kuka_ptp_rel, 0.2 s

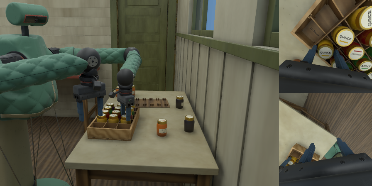R joints 96 81 -86 121 -84 98 -100, 597 -482 210, 0 1 -100, -64 -77 0, 70. L joints 92 15 -96 104 -89 84 -56, 663 -150 85, -1 0 -100, -59 81 0, 55. Torso joints 605. Base. Camera 893 -1303 526, -13 96 -26, 99 14 0

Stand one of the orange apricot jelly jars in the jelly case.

L: PTP_REL {A1 0.52, A2 0.03, A3 0.49, A4 0.01, A5 0.64, A6 0.50, A7 -0.07}
